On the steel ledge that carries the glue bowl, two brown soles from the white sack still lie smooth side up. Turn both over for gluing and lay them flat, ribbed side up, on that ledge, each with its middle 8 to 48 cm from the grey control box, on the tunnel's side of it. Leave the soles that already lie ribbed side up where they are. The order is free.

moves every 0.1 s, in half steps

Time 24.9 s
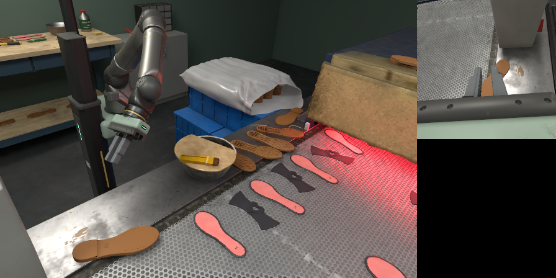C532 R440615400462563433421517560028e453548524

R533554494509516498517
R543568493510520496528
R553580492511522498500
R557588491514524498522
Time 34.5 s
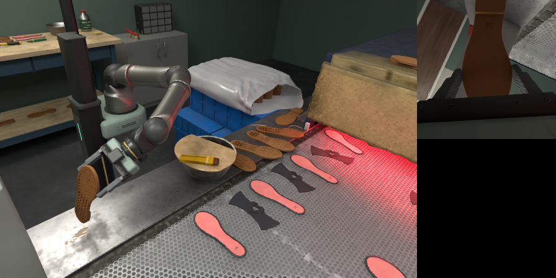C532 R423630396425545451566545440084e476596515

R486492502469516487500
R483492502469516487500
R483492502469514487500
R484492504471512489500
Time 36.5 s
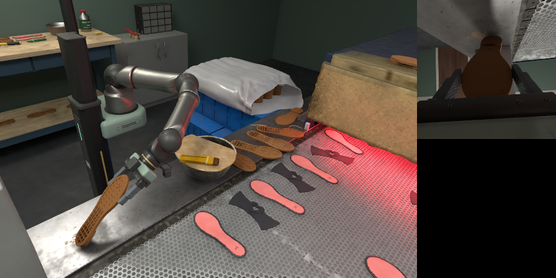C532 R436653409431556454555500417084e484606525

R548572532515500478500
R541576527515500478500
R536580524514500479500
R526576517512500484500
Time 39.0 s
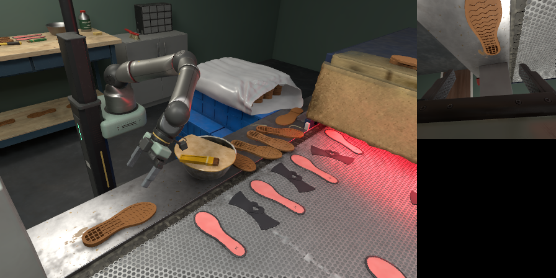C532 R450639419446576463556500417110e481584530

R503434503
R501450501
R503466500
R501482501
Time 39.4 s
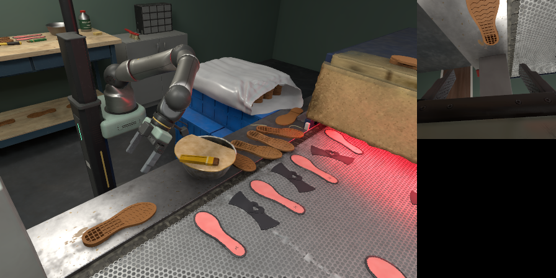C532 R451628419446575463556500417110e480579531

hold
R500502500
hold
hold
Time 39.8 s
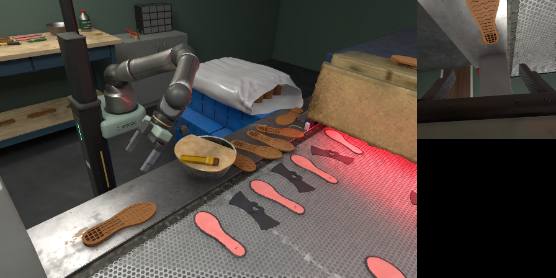C532 R451627420445575463556500417110e480579531

R500500500
B504500500
B514500500
B529500500
B543500501
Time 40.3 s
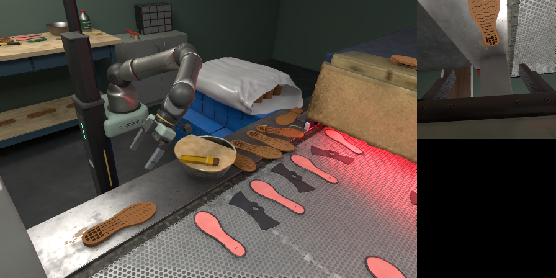C532 R455627423445575463556500417110e484579536

B552499501
B557499501
B556500501
B551500501
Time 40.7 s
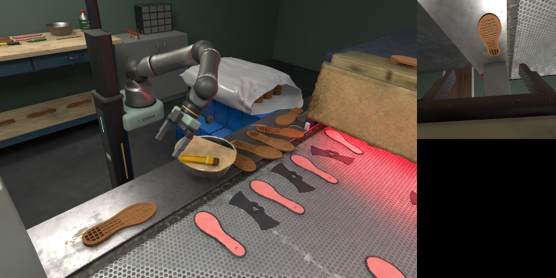C532 R474627440446575463556500417110e502579552

B541499501
B528499500
B514500500
hold
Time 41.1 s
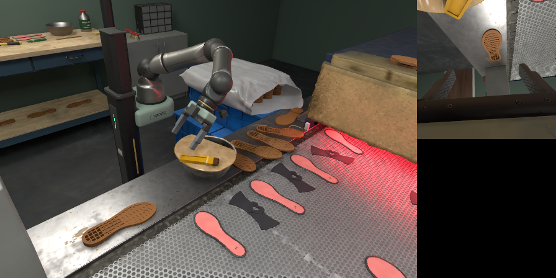C532 R484627449445575463556500417110e512579561

hold
hold
hold
hold
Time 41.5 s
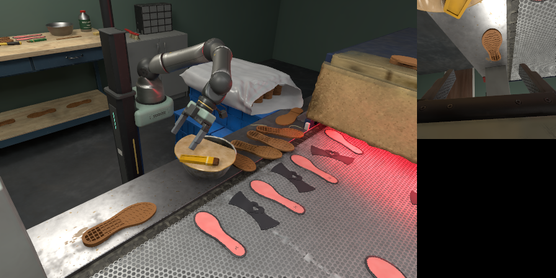C532 R484627449446575463556500417110e512579561

R514502515500496494500
R531504531500494489500
R546504547501490480500
R557508559502488476500
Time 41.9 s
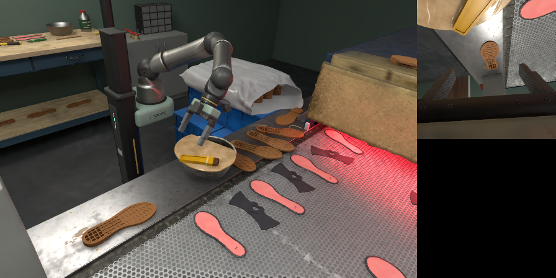C532 R491628457457581461560494421110e512573568

R568506571501486472500
R579508577500484467500
R580508581499486466500e480444581
R580508584500488467500e474450575
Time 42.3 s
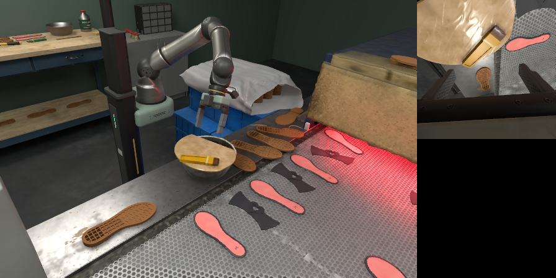C532 R508630474482588457565478428110e509561585

R581508583500488467500e467450568
R579506583501490466500e463452561
R580508584503492468500
R579510583506494471500
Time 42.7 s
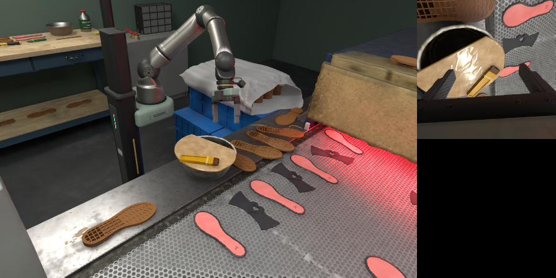C532 R526632492507590457563463432110e501551599

R578510585510496475500
R577512587512498478500
R577514587514498479500
R576514585516498482500e490494525
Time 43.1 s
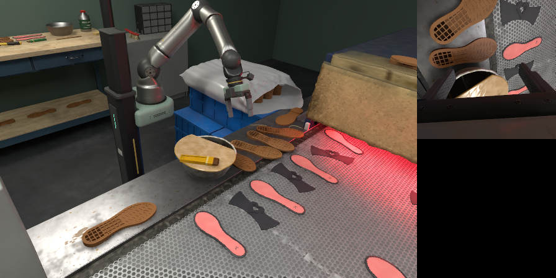C532 R543634511523591466558459429110e496546607

R574516587522498485500e498500521
R574518590525498488500
R571520589527498491500
R571520589529496493500
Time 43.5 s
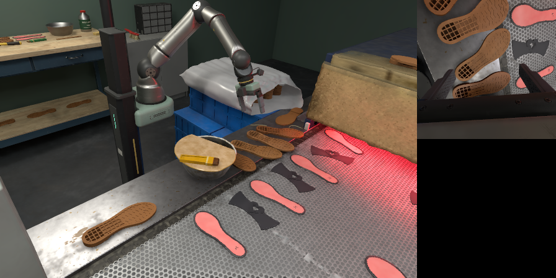C532 R559638531530594484556469423110e496547611

R571520589530496494500
R571518589531494496500
R571520589533492494500e522520488
R571520589533492494500
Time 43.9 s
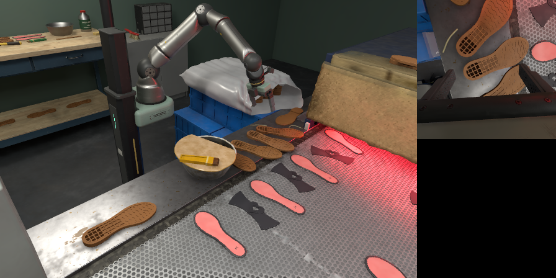C532 R575643551534594508558485420110e500550609

R573522588531492493500
R571526587530490491500
R570534582527490488500
R570542577526492487500e533542486
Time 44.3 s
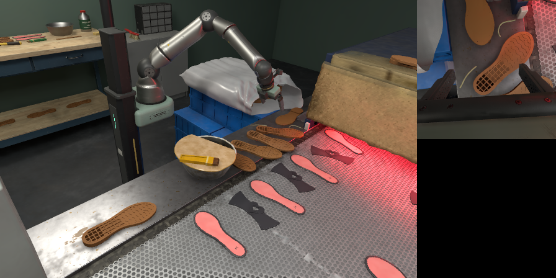C532 R591649570539587530563498423110e506556606

R569552569523494484500e536550489
R565560562519496482500
R556558549515500481500
R545554537512500484500
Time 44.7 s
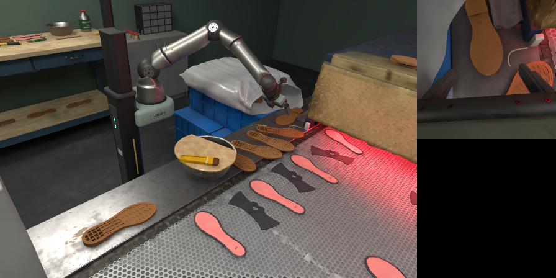C532 R604661583548577542565501424110e513567603

R534544528509500486500
R525532518506500489500
R512516508
hold
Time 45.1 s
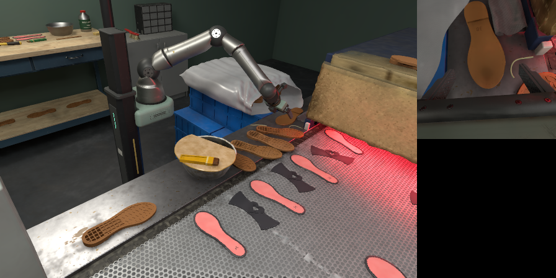C532 R609667586552573545565500424110e516573601

hold
hold
R500500500
hold
hold
R499500501
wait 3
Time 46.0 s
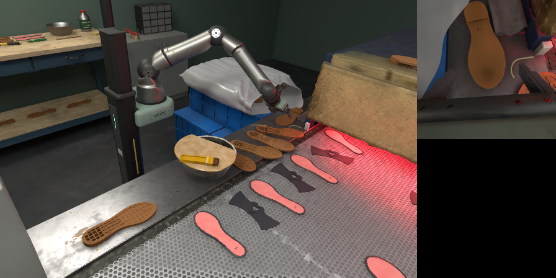C532 R608667587552573545565500424110e516572601

R508512506
R516524515
R524536524
R529542525
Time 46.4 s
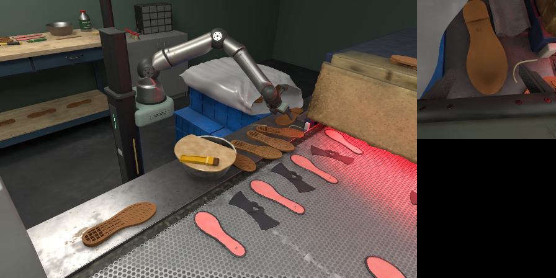C532 R612672590552572545565500424110e518577602

R527542524
R522538521
R516530515e510532507
R511522509
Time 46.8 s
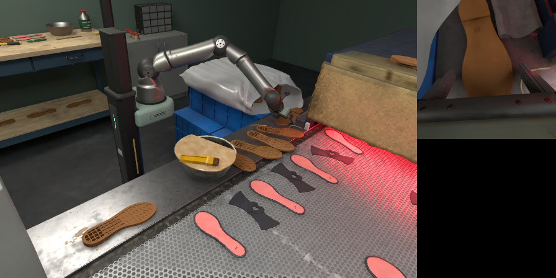C532 R617680594552573545565500424110e521585603

R504510504
hold
hold
R501504501500500500493
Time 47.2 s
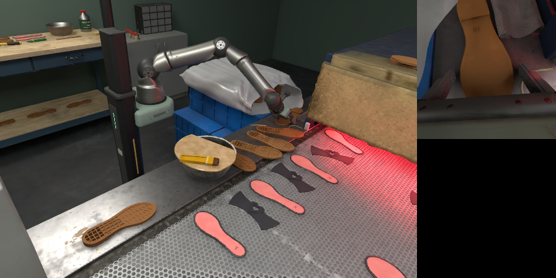C532 R617681594552572545565500424107e521586603

hold
R501504501500500500493
hold
R500504503500500500493
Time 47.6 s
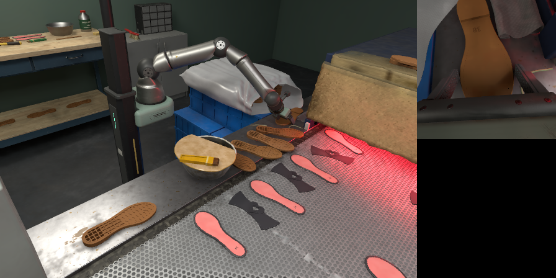C532 R617681594552572545565500424090e521586603

hold
R501504501500500500493
hold
R500502500
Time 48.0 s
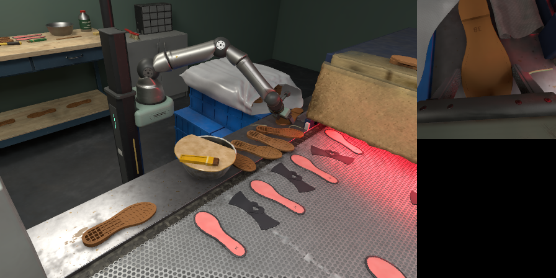C532 R617681594553572545565500424087e521586603

R497490500500500500493
R496476498
R496456496500500500493
R493444493
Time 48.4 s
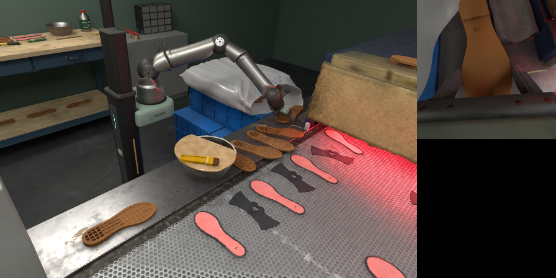C532 R616675594552572545565500424085e520582603

R492434494
R490434493
R493446493e486468508
R496458496
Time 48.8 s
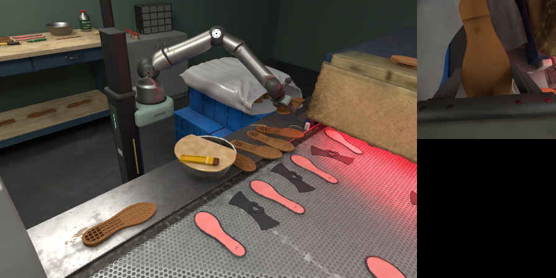C532 R615662592552573545565500424085e516574604

R499478499
hold
hold
hold
R491490484497502500500
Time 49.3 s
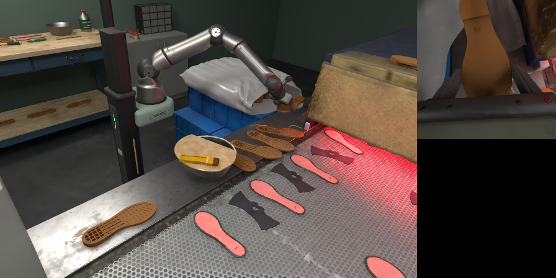C532 R614660592552573545565500424085e516572605

R484482465493504498500
R477472448489506500500
R472466434487508501500
R465458421484510501500
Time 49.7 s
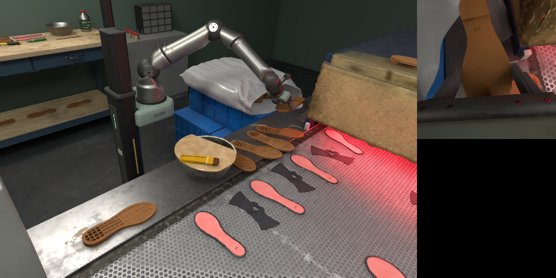C532 R610655581554576536561494421085e512566604

R461454411480512499500e474462502
R460452409479512501500
R459450408479510501500
R459452405479510501500
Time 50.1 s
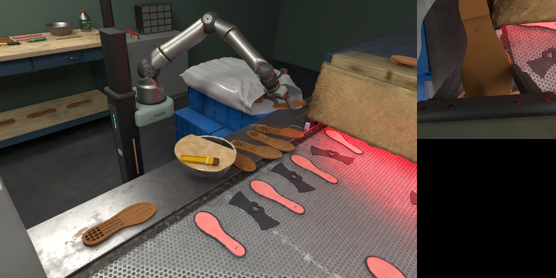C532 R601644562556580520555482418085e507557603

R457454406479510501500
R454454409480508499500e480474496
R450456407480508499500e482476495
R449458411480506502500
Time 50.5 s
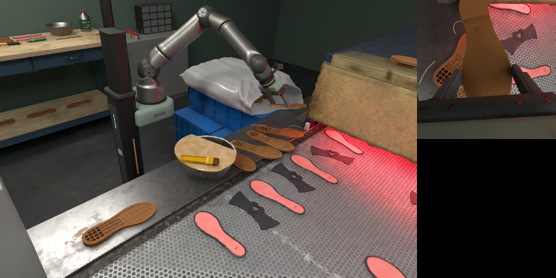C532 R591634541557582503549469419085e502551602

R446462411481506503500
R442462410481506503500
R440464411481504503500
R437466414483502505500
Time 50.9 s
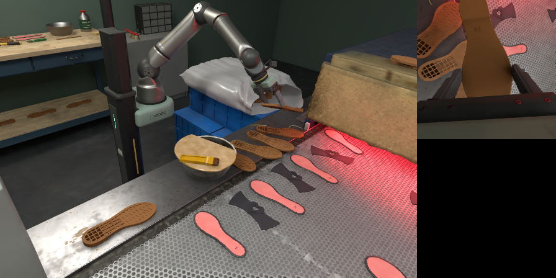C532 R578626521554583489547458422085e498546598

R434468414483504505500e489488483
R431470416484502506500
R431474419484502506500
R430476418486502508500
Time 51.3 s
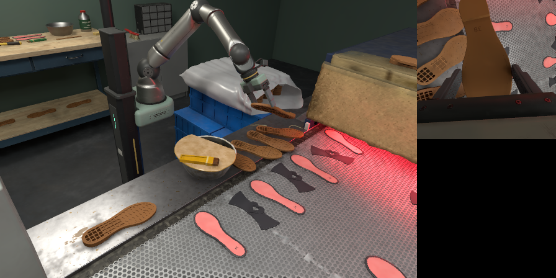C532 R563620502550584477548451427085e495544593

R427476420486500508500
R427476420486500508500e491496470
R426476419486502508500
R426478419487502509500
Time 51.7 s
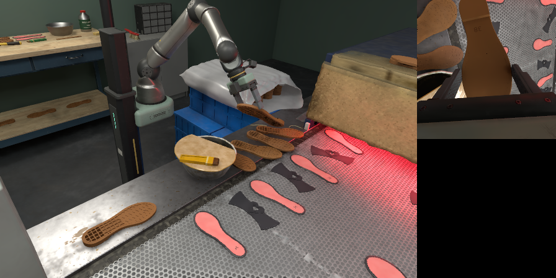C532 R547615485544584468552447433085e493542586

R424478420487500509500
R423478422486500508500
R423480425487500509500e493502463
R420482424488498511500e495506462
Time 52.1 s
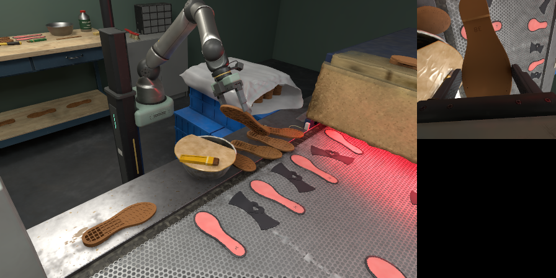C532 R529610467538583460556445438085e491542578

R418486426487498512500
R414486430485500514500
R412488434487500515500
R409492437488498516500
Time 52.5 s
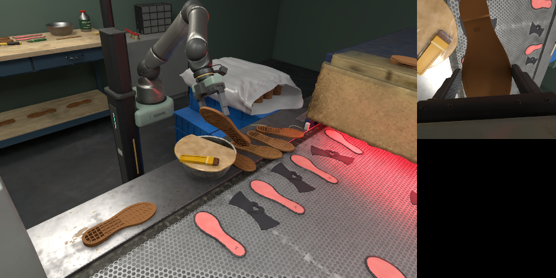C532 R511607452529583452563445444085e488543569

R405494438488498519500
R403498442488500519500e496512463
R402502446489500521500
R399504452489500524500
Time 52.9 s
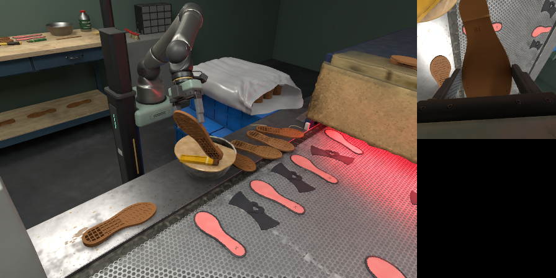C532 R489607439517582445571451450085e486545560

R396506455488500525500
R394510459488500525500
R393512463489502526500
R391514467490504528500e497518470
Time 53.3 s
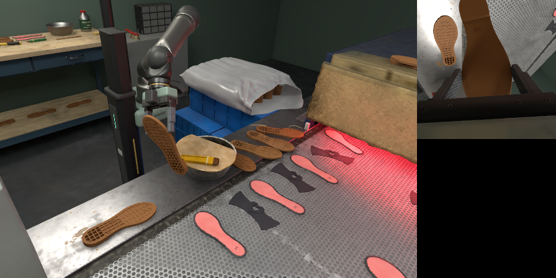C532 R466609429501578438580462453085e483547553

R392516469489504526500e499520469
R392516469487504528500e491516467
R392516471487506528500
R395520469487508528500
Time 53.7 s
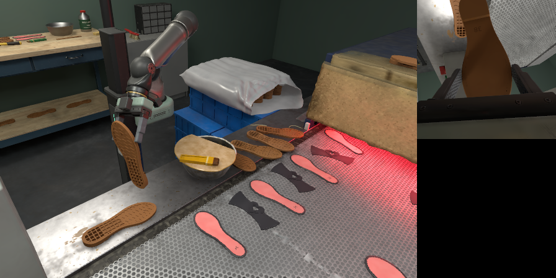C532 R442613422483571432585475453085e481551545

R397522467486508526500
R400528465488510525500
R401536463489512526500
R411548459490514525500
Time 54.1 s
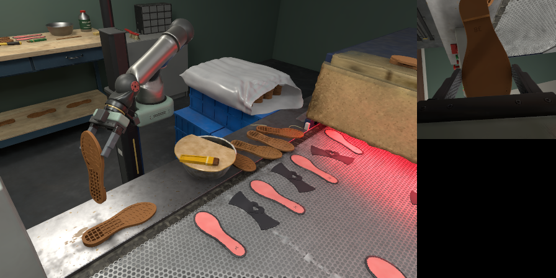C532 R419619414464559428585489448085e478558535

R418554461491516522500
R432554465491516519500
R446550471494516517500
R465544480495512513500
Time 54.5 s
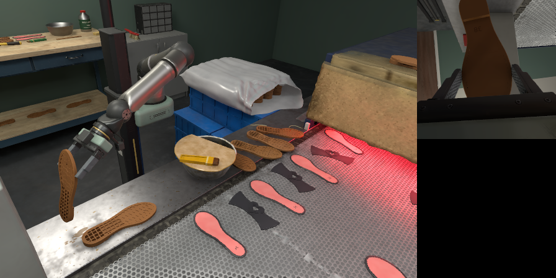C532 R403631407447548430579498439085e480578522

R482538492497508508500
R501530513
R523530528501502499500
R538528544506500495500
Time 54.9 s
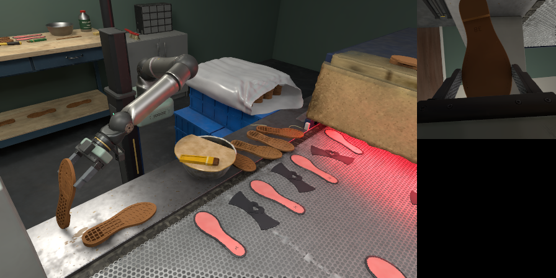C532 R403638409443546432577500436085e484586521

R546532553512500492500e535482535
R550542560513500488500e534480537
R550552560515500486500
R549560556516500485500
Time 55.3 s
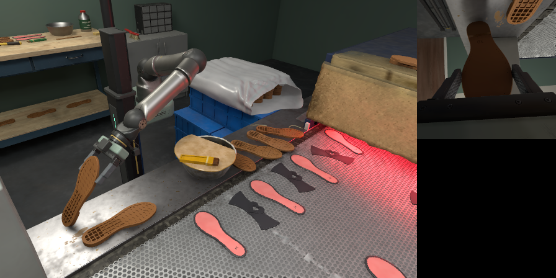C532 R413646421446554436577500436085e492582530

R546566553516500485500
R542570548516500485500
R538572544516500485500
R532578538516500488500
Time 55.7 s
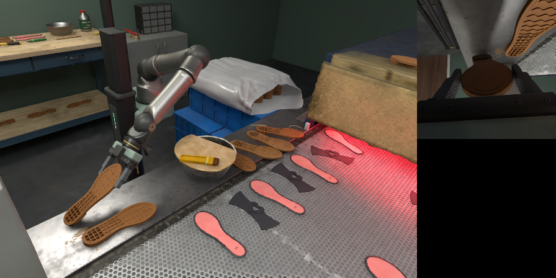C532 R423660432452566443577500436085e494580533

R527580532516500488500
R520576525513500488500
R513566518510500491492
R509550510
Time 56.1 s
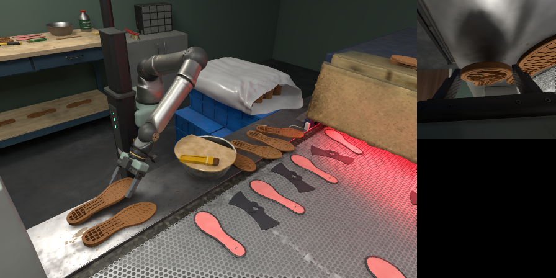C532 R427677437457575449577500436083e492581530

R505534506
R503516503
R501506501
hold
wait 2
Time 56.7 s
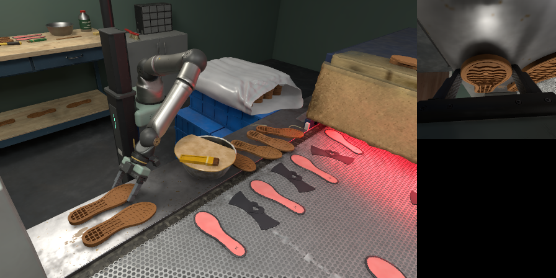C532 R428681438458575449577500436084e492583529

hold
R500502500501500499520
hold
R499502501
hold
